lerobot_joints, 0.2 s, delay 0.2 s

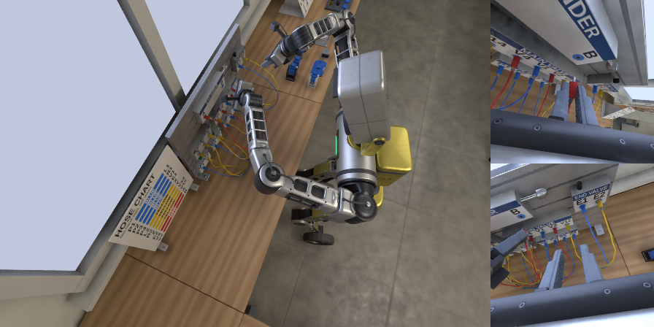R joints 149 69 -109 123 -91 97 -112, 402 -325 402, 59 -22 -77, -35 -94 0, 27. L joints 104 -4 -91 72 -104 40 -90, 525 -235 326, 48 -69 -55, -18 -68 71, 12. Torso joints 362. Base. Camera 329 456 1155, 11 -39 -91, -99 -14 -6
{"right_j1.pos": 148.8, "right_j2.pos": 69.4, "right_j3.pos": -108.8, "right_j4.pos": 123.1, "right_j5.pos": -91.0, "right_j6.pos": 97.3, "right_j7.pos": -112.1, "right_grip.pos": 24, "left_j1.pos": 103.6, "left_j2.pos": -3.8, "left_j3.pos": -91.3, "left_j4.pos": 72.1, "left_j5.pos": -103.6, "left_j6.pos": 40.1, "left_j7.pos": -89.6, "left_grip.pos": 10, "t1.pos": 362.3, "forward.pos": 0.0, "left.pos": 0.0, "turn_left.pos": 0.0}

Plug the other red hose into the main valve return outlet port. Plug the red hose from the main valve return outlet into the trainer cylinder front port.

{"right_j1.pos": 148.8, "right_j2.pos": 69.4, "right_j3.pos": -108.8, "right_j4.pos": 123.1, "right_j5.pos": -91.0, "right_j6.pos": 97.3, "right_j7.pos": -112.0, "right_grip.pos": 24, "left_j1.pos": 101.7, "left_j2.pos": -7.3, "left_j3.pos": -89.9, "left_j4.pos": 62.4, "left_j5.pos": -98.6, "left_j6.pos": 39.5, "left_j7.pos": -99.3, "left_grip.pos": 0, "t1.pos": 362.3, "forward.pos": 0.1, "left.pos": 0.0, "turn_left.pos": 0.0}
